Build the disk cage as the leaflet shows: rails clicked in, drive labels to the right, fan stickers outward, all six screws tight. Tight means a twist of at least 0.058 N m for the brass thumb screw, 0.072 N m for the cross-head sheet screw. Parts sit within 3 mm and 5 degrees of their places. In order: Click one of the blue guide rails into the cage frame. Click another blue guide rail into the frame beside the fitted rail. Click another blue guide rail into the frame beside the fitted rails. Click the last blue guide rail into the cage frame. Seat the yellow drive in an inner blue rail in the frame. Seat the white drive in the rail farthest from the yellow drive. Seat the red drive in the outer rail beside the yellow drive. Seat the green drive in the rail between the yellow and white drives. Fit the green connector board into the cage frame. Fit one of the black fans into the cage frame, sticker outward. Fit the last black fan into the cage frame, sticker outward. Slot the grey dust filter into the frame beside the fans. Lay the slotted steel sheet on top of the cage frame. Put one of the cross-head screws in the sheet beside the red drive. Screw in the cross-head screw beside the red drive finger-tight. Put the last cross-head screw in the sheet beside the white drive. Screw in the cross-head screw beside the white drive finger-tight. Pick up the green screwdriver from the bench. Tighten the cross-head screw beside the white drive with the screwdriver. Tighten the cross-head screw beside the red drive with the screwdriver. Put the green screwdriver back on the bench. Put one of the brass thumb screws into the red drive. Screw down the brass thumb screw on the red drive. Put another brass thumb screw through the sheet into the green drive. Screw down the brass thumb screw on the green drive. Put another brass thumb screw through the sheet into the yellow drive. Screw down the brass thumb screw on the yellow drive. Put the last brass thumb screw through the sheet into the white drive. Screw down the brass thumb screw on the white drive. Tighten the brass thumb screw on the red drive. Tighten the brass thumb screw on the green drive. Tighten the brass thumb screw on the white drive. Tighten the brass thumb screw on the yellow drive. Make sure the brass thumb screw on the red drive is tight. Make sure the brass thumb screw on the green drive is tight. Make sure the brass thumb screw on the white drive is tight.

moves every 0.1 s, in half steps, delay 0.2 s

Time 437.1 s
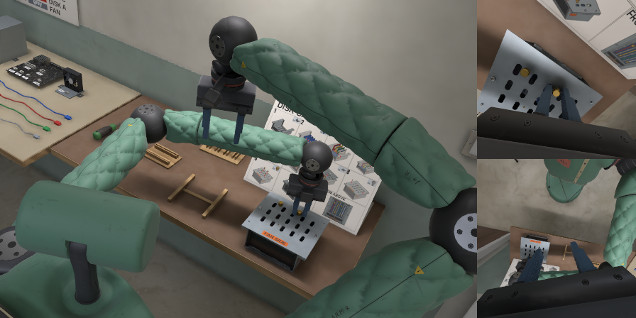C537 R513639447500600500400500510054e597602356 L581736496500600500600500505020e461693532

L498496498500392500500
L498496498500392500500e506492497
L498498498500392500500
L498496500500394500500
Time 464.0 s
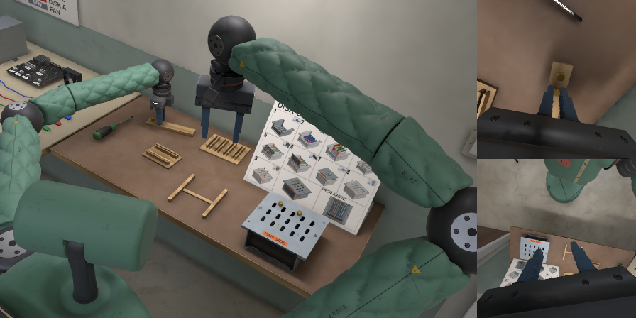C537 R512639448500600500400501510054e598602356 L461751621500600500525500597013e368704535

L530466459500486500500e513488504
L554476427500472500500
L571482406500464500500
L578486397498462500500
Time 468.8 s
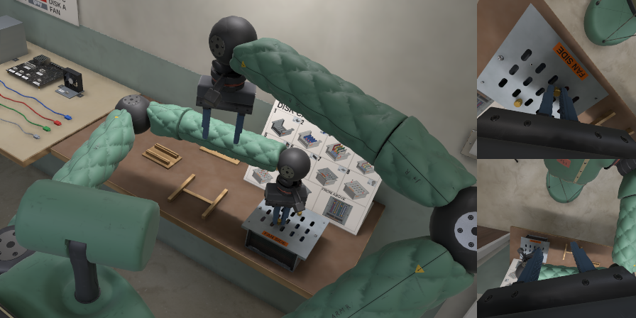C537 R513639447500600500400500510054e597601356 L564735485500600500400500497013e450689536

L498498500
L500500500
hold
L498500500
L498500500
hold
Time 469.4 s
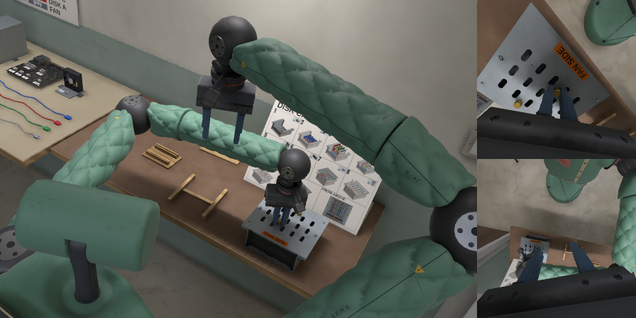C537 R513639447500600500400500510054e597601356 L565735485500600500400500497013e450689536

L498500498
hold
L500502500
hold
L498504500
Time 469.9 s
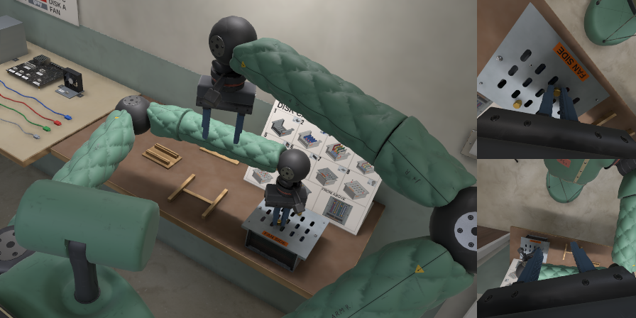C537 R513639447500600500400500510054e597601357 L564736485500600500400500497013e450689536

hold
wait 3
L498498500
L498492500
L498490500
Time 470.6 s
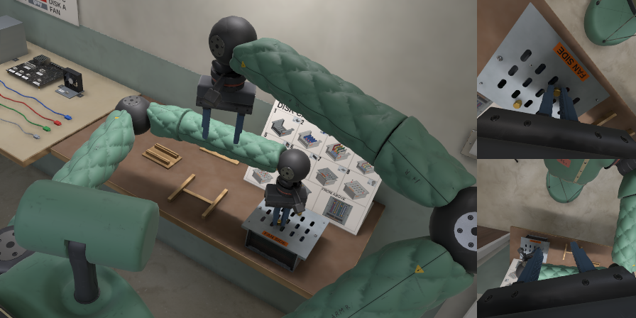C537 R513639447500600500400500510054e597601357 L564736485500600500400500497013e450689536

L498488498
hold
hold
hold
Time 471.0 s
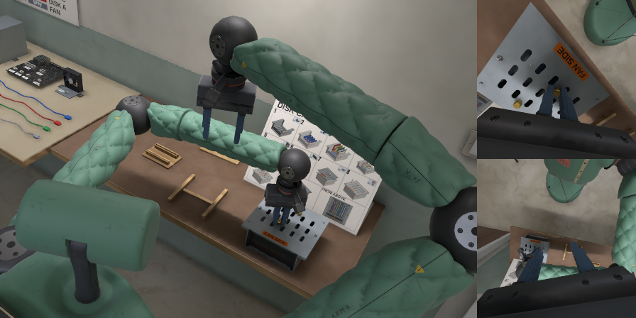C537 R513639448500600500400500510054e597601356 L565735485500600500400500497013e450689536

hold
hold
hold
L498500500
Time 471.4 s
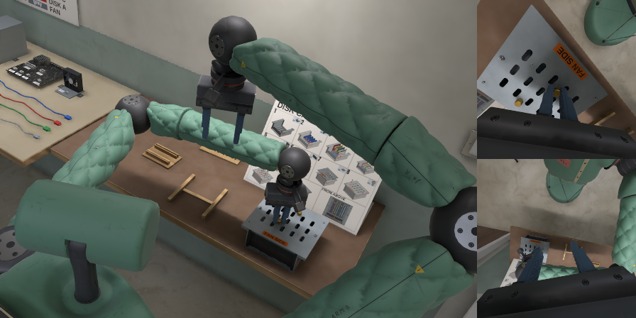C537 R513639447500600500400500510054e597601356 L564734485500600500400500497013e450689536

hold
L498500500
hold
hold
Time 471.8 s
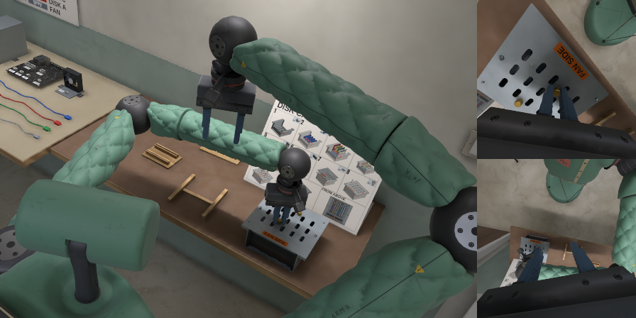C537 R513639447500600500400500510054e597601356 L565735485500600500400500497013e450689536

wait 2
L498498498
hold
L498500498
L498502500
hold
L498500498
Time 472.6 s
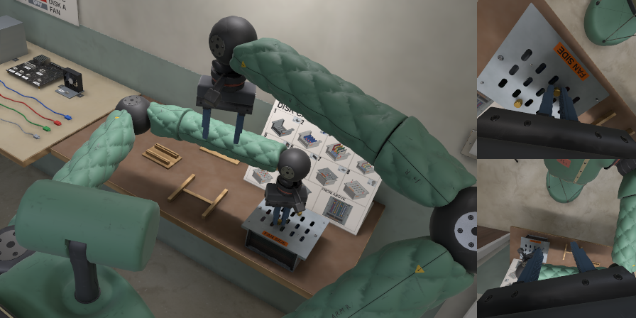C537 R513639447500600500400500510054e597601356 L564735485500600500400500497013e450689536

hold
L500500498
hold
L500502500
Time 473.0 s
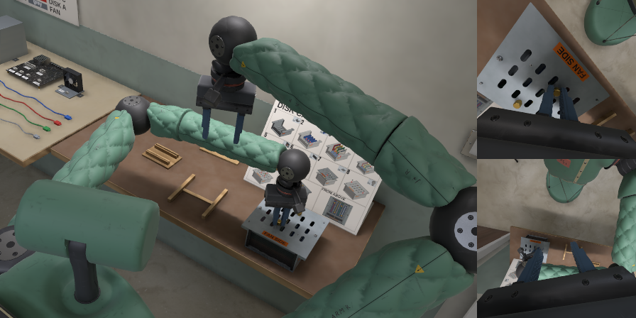C537 R513639447500600500400500510054e597601357 L564736485500600501400500497013e450689536

hold
L498504500
hold
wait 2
L498498500
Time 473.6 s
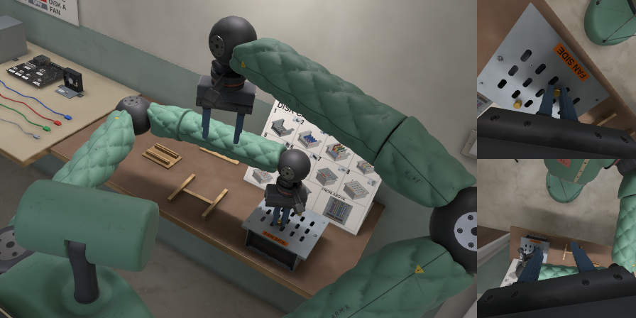C537 R513639447500600500400500510054e597601357 L565736485500600500400500497013e450689536

L498492500
L498490500
L498488498
hold
hold
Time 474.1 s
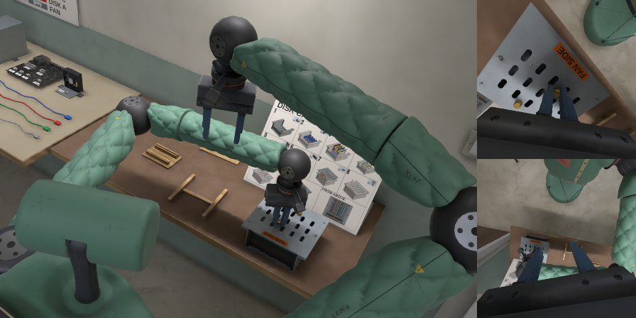C537 R513639448500600500400500510054e597601356 L565735485500600500400500497013e450689536

hold
L498498500
hold
hold
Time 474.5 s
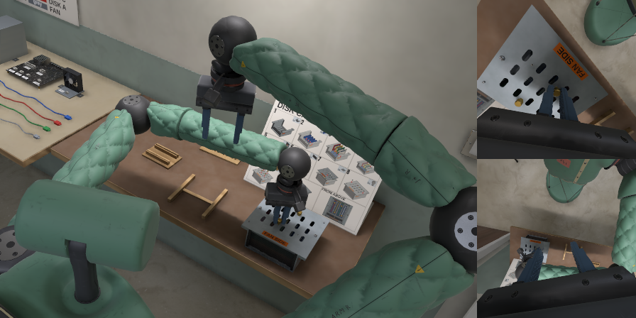C537 R513639447500600500400500510054e597601356 L565734485500600500400500497013e450689536

hold
hold
L498498498
L498500498
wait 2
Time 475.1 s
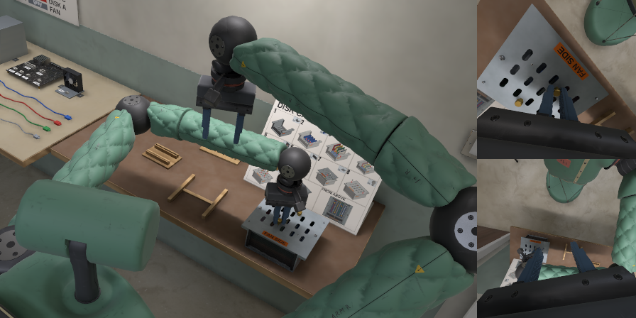C537 R513639447500600500400500510054e597601356 L565735485500600500400500497013e450689536

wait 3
L498500500
hold
L498500500
L498500500
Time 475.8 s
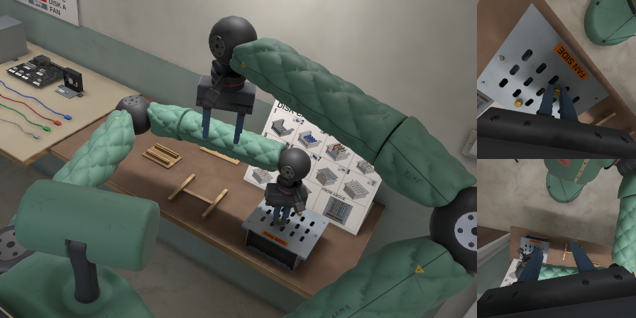C537 R513639447500600500400500510054e597601356 L565735485500600500400500497013e450689536

hold
L498500498
hold
hold
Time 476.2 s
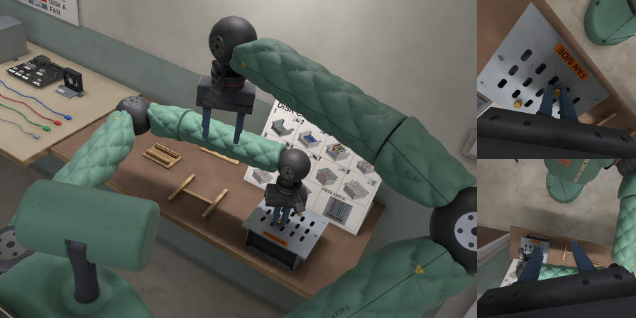C537 R513639447500600500400500510054e597601356 L565735485500600500400500497013e450690536

L500500498
L500502500
hold
L498504500
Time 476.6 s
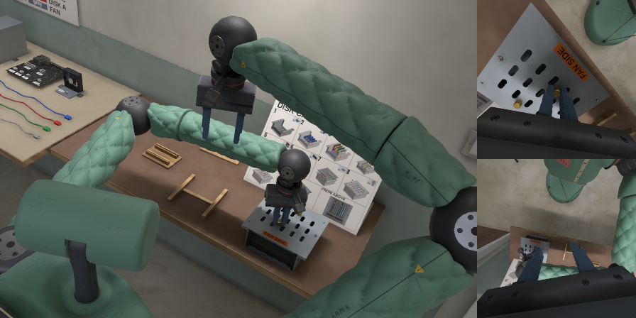C537 R513639447500600500400500510054e597601357 L565736485500600500400500497013e450689536

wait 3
L498498500
L498492500
L498490500
L498488498
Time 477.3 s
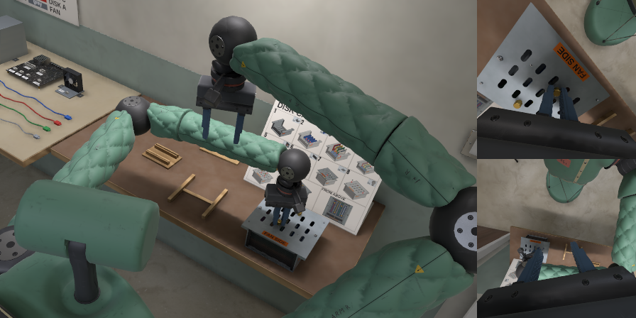C537 R513639448500600500400500510054e597601357 L565735485500600500400500497013e450690536

hold
hold
hold
hold
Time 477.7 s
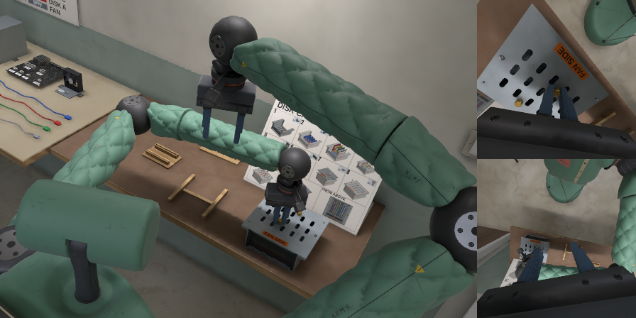C537 R513639447500600500400500510054e597601356 L565734485500600500400500497013e450689536

hold
hold
L498498500
L498500500
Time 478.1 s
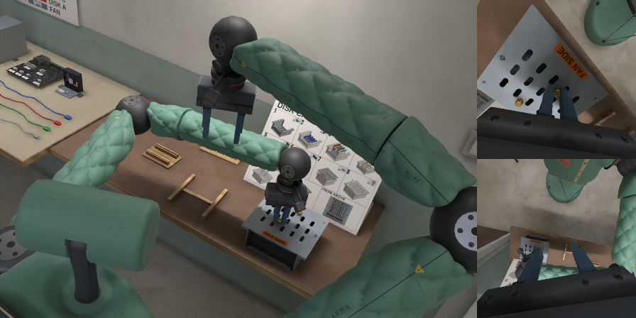C537 R513639447500600500400500510054e597601356 L565734485500600500400500497013e450689536

hold
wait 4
L498500498
hold
L496500501
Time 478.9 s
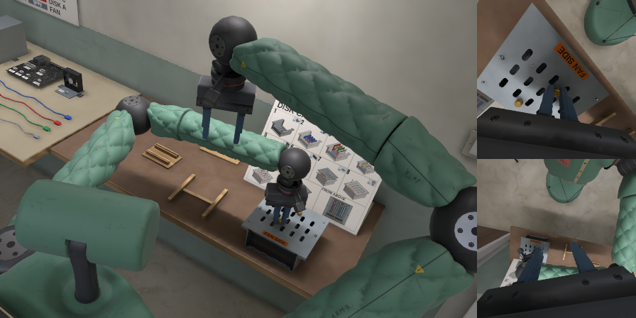C537 R513639447500600500400500510054e597601356 L565735485500600500400500497013e450689536

L496500503
L496500501
L496500499
L498500498
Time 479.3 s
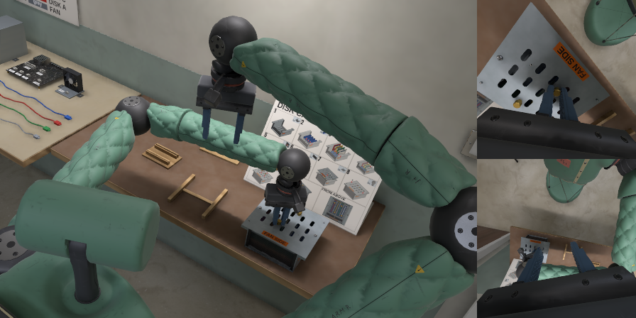C537 R513639447500600500400500510054e597601356 L564735485500600500400500497013e450690536

L500500498
Le504504499
L500502500
hold
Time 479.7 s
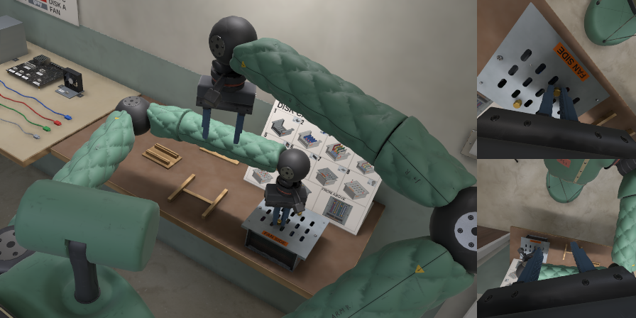C537 R513639447500600500400500510054e597601356 L564736485500600501400500497013e450689536

L498504500
hold
hold
hold
L498498500
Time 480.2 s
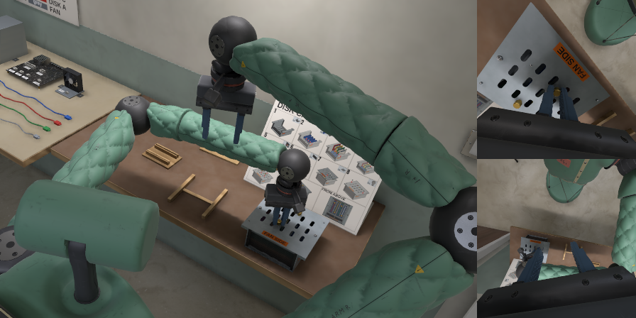C537 R513639447500600500400500510054e597601357 L564736485500600500400500497013e450689536

L498492500
L498490500
L498488498
hold
hold
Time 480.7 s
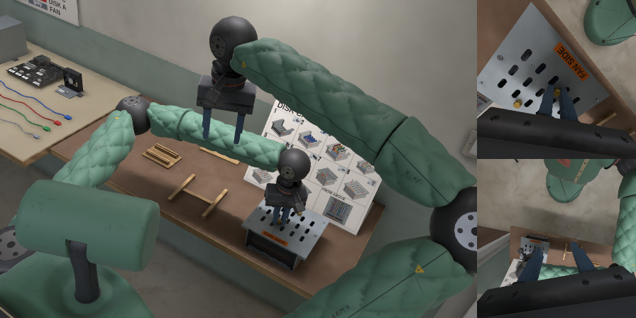C537 R513639448500600500400500510054e597601356 L564735485500600500400500497013e450689536

hold
hold
hold
L498498500
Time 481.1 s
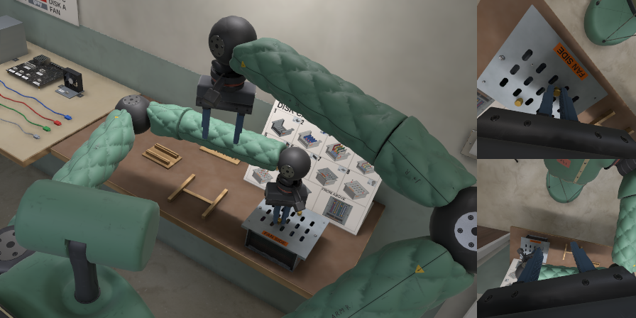C537 R513639447500600500400500510054e597601356 L564734485500600500400500497013e450689536

hold
hold
L498496498
L500496498
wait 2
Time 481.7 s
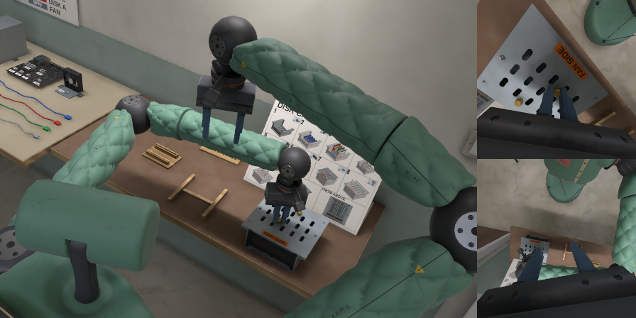C537 R513639447500600500400500510054e597601356 L565734485500600500400500497013e450689536

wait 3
L496498499
L495500497
L498502498
hold
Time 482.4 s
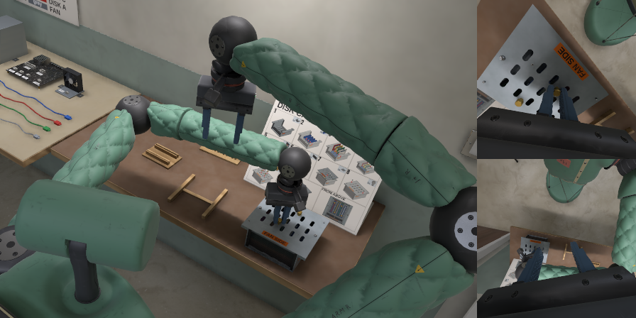C537 R513639447500600500400500510054e597601356 L565734485500600500400500497013e450689536

L498500498
hold
hold
L498498498
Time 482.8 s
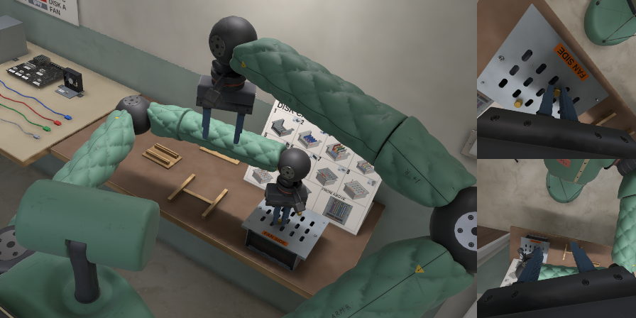C537 R513639447500600500400500510054e597601356 L565735485500600500400500497013e450689536

hold
hold
L498498498
L498500498
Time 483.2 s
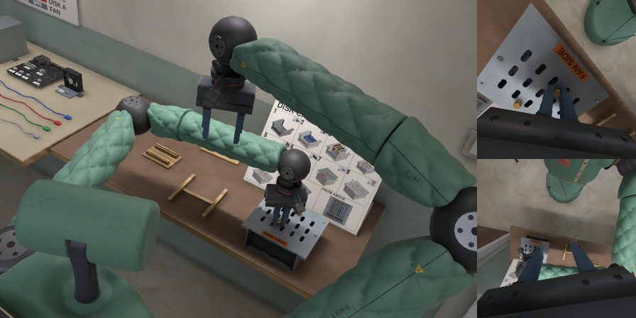C537 R513639447500600500400500510054e597601356 L564736485500600501400500497013e450689536

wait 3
L498500500498546500500e504508499
L498500498500592500500
L500500498500608500500
L500500498500610500500
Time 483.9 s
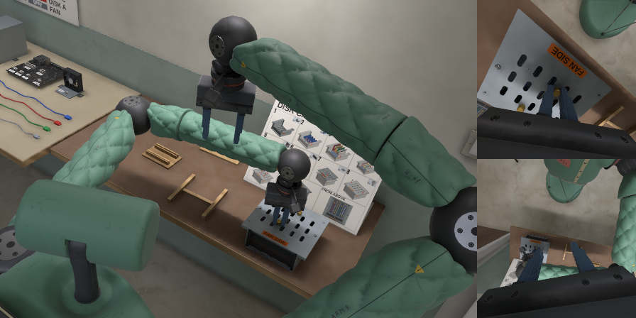C537 R513639447500600500400500510054e597601356 L565736485500600500405500531013e450690536

L498500498500610500500e502522502
L498500498500608500500
L498500498500610500500
L498500498500612500500e508520499
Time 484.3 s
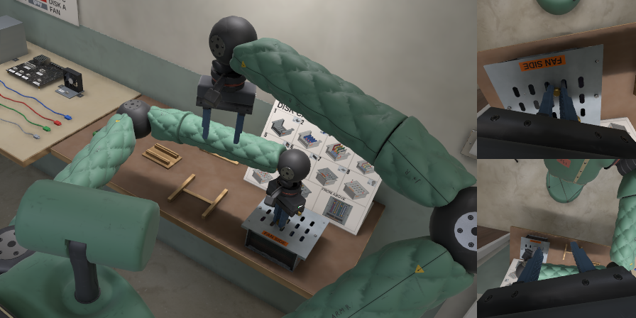C537 R513639447500600500400500510054e597601356 L565736484501600500458500591013e451694536

L498500498500610500500
L498500498500610500500e506514499
L498500498500610500500
L498500498500610500500
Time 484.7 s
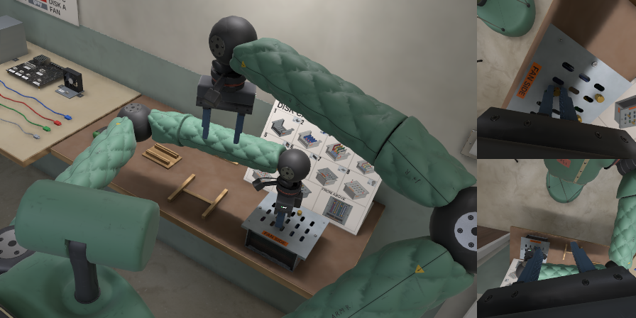C537 R513639447500600500400500510054e597601356 L565736484500600500539500592013e451696536

L496500499500608500500e504516499
L496500499500610500500
L496500499500610500500
L498500498500608500500e504512499
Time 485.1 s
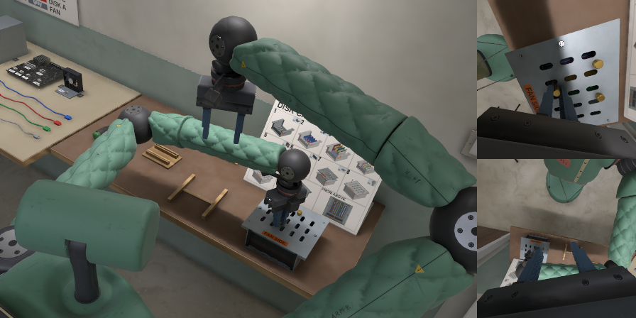C537 R513639447500600500400500510054e597601356 L564736484500600499595500531013e452698536

L498500498500608500500
L496500501500608500500
L496500501500608500500e504518499
L498500500500606500500
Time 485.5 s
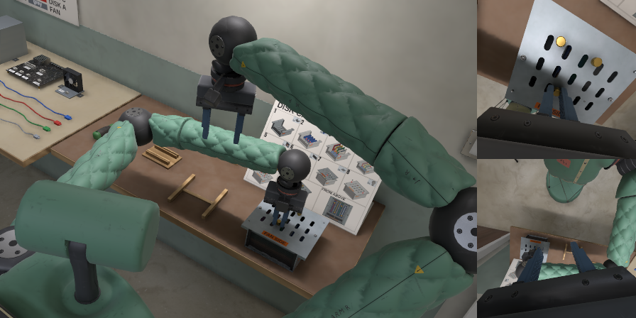C537 R513639447500600500400500510054e597601356 L564736484499600500587500450013e452700536

L498500500500608500500e502508500
L498500500500610498500
L498500500500602498500
L498500500500568500500
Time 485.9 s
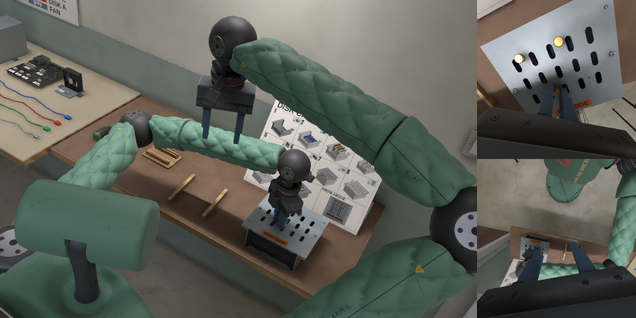C537 R513639447500600500400500510054e597601357 L564736484500600500522500403013e452702536

hold
hold
L498500498500500500500
hold
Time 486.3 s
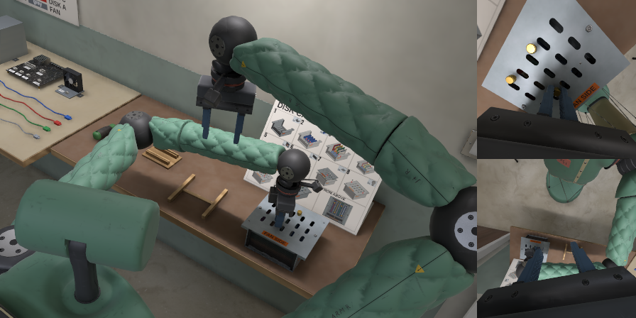C537 R513639447500600500400500510054e597601357 L564736484500600500492500400013e452703536

L498500498500500500510
L498500498500498500507
hold
hold
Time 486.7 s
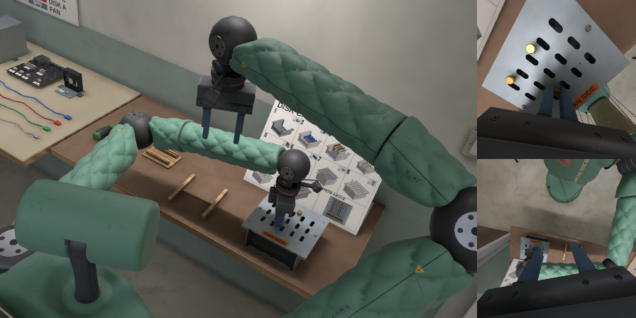C537 R513639447500600500400500510054e597601356 L564736484500600500492500400023e452703536

L498496498500496500500
L498496498500458500500
L498496498500416500500e500498500
L498496498500398500500
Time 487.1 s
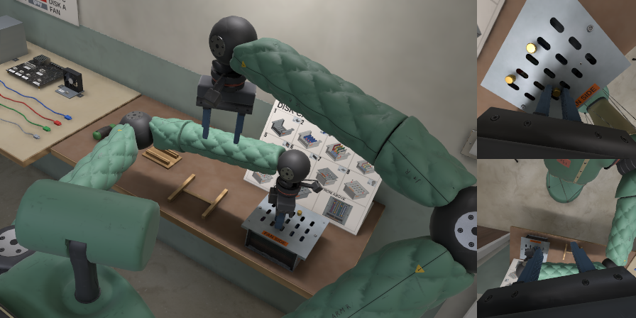C537 R513639447500600500400500510054e597601356 L564736484499600500506500400020e452703536

L498496498500394500500
L500498498500392500500e500496500
L500498498500390500500
L498496498502392500500
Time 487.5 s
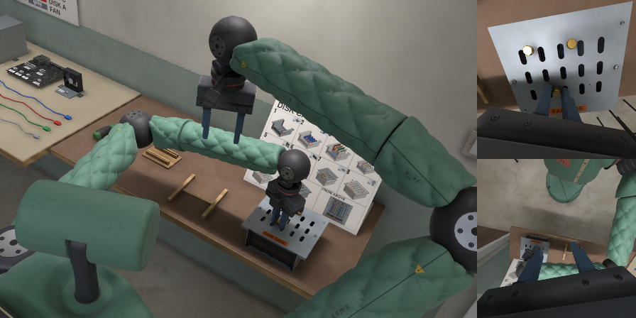C537 R513639447500600500400500510054e597601356 L564736484499600499576500435020e452701536

L498496498502394500500e500496500
L498496498500392500500
L500496498500392500500
L500498500500392500500e500496500
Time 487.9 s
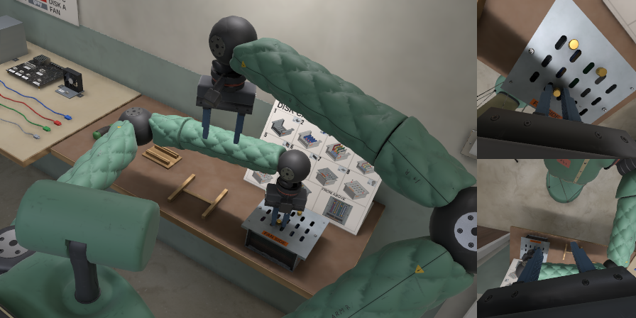C537 R513639447500600500400500510054e597601356 L564736484500600500599500513020e452699536

L498498500500394500500
L498496500500392500500
L498496500500392500500e498492500
L498496500500392500500
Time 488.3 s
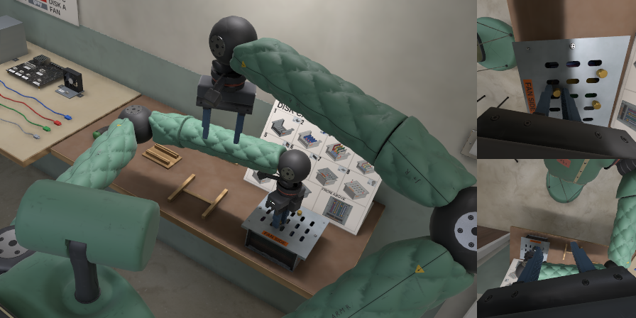C537 R513639447500600500400500510054e597601356 L565736484500600500558500582020e452697536

L498496500500392500500
L498498498500390500500
L498498500500392500500e498494500
L498496500500394500500
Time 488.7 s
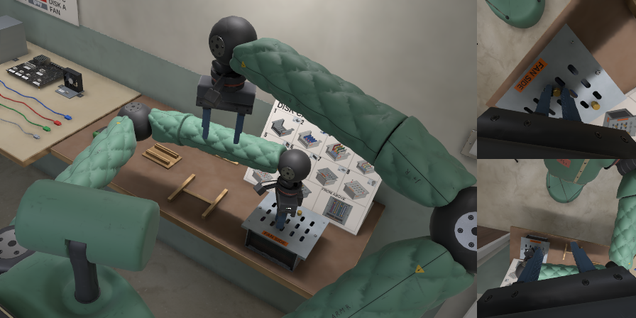C537 R513639447500600500400500510054e597601356 L565736484500600500477500597020e451695536

L496494501500394500500
L496496499500394498500e496492501
L498498500502394500500
L498498500500392500500
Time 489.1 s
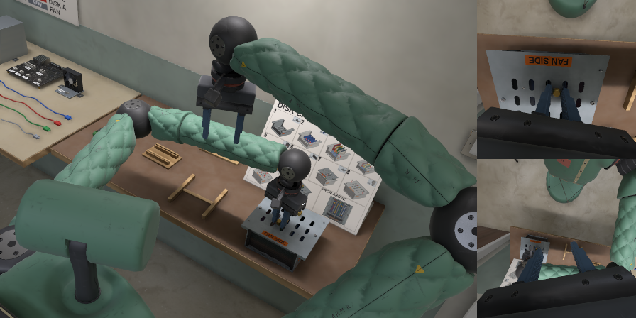C537 R513639447500600500400500510054e597601356 L565736484500600500414500550020e450691536

L496498499500392500500e496492501
L496496499500392500500
L498496498500398500500
L498498498500436500500
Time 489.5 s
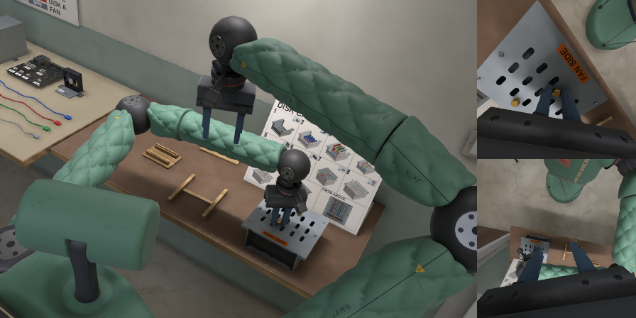C537 R513639447500600500400500510054e597601356 L564736485500600500405500469020e450688536

L498496498500476498500
hold
L496496499500500500500
L498498498500500500480
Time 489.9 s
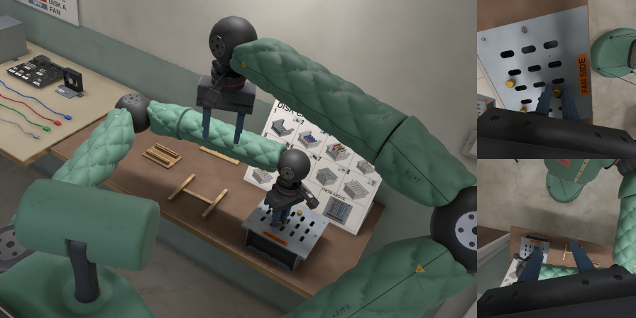C537 R513639447500600500400500510054e597601356 L564736485500600500418500443020e450687536

hold
hold
hold
L498496500500506500500
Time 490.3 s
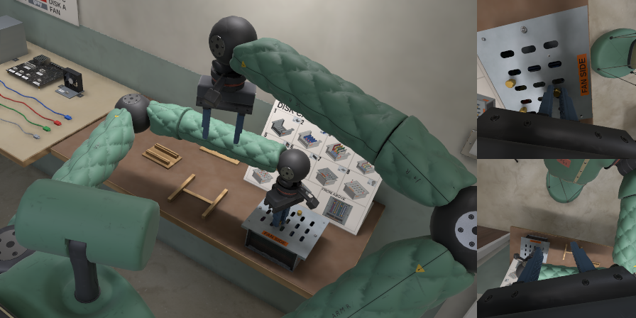C537 R513639447500600500400500510054e597601356 L564736484500600500418500443013e450688536

L498496500500542500500e504506499
L498498498502584500500
L498498498502604500500
L498496500500606500500e502520502
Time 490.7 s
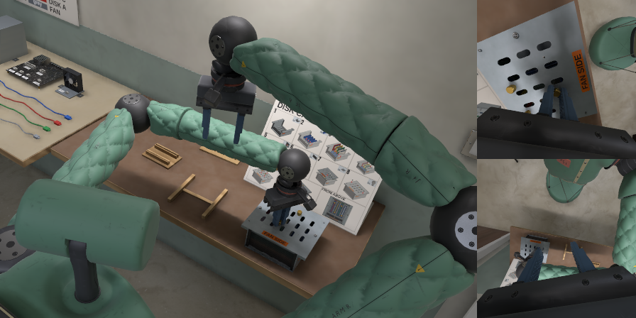C537 R513639447500600500400500510054e597601356 L564736485500600500407500464013e450688536

L498496500500608500500
L500496498500608500500
L500496498500610500500e504520501
L500496498500608500500
